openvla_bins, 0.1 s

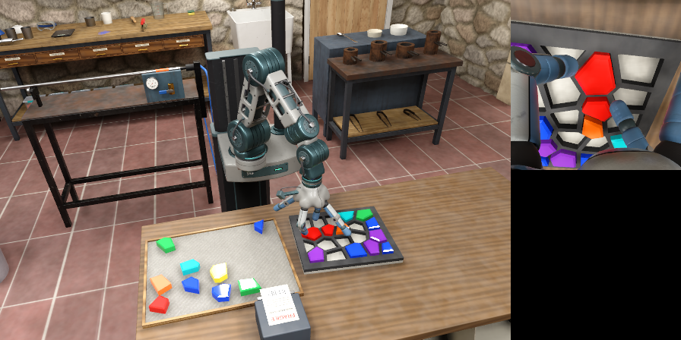R 176 171 1274, 5 83 55, 53 -49 69, 56, tips 0 -38 157, 124 0 139, 0 37 157, -123 0 139. Base. Camera 1729, -5 -83 -55

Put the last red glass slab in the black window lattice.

116 129 122 129 144 138 69 128 134 126 126 128 131 128 121 125 130 128 131 128 128 128
